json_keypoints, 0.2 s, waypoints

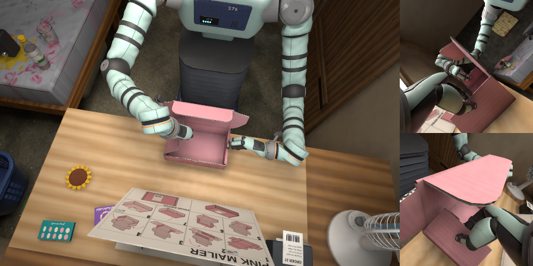R 524 -80 858, -17 -27 -95, -3 96 -27, 0, tips 15 26 103, 17 39 104, 4 37 103. L 523 106 825, 0 -68 -73, 2 73 -68, 13, tips 13 -27 105, 18 -52 105, 3 -52 105. Base. Camera 820 -4 1600, -39 -1 -92, -14 99 5
{"right": {"points": [543.9, -47.9, 972.2, 523.8, -89.9, 861.2, 523.2, -70.6, 855.8], "thumb": [15.1, 26.4, 103.4], "index": [17.5, 38.6, 104.2], "middle": [4.2, 37.1, 103.3]}, "left": {"points": [523.0, 188.1, 912.9, 523.5, 117.8, 814.3, 522.9, 94.0, 836.6], "thumb": [12.6, -26.9, 104.8], "index": [17.8, -51.7, 105.4], "middle": [3.1, -52.5, 105.1]}, "base": [0.0, 0.0, 0.000]}

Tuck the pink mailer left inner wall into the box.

{"right": {"points": [545.2, -46.8, 966.7, 524.9, -87.3, 855.1, 524.2, -68.0, 850.0], "thumb": [15.7, 47.0, 95.8], "index": [15.7, 24.3, 96.8], "middle": [3.9, 34.8, 101.9]}, "left": {"points": [524.4, 183.3, 904.0, 523.3, 110.6, 807.9, 523.1, 95.8, 821.3], "index": [17.8, -51.1, 105.3], "middle": [4.2, -43.9, 104.0]}, "base": [0.2, -0.1, 0.000]}
